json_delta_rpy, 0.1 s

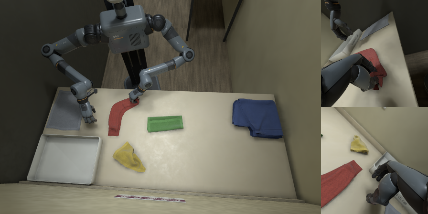R 522 -341 128, 0 1 -100, 100 -8 0, 49, tips 16 14 123, 27 80 125, 6 80 125, -16 80 121. L 405 -51 22, 0 -3 -100, -24 97 -3, 0, tips 17 -43 121, 25 -60 125, 6 -59 124, -13 -54 121. Base. Camera 1009 54 1196, -38 5 -92, 22 97 -4

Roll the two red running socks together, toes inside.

{"right": {"grip": 0.52}, "left": {"position": {"x": 0.9, "y": -3.4, "z": 6.1}, "rotation": {"roll": 1.8, "pitch": 0.2, "yaw": 0.0}}}
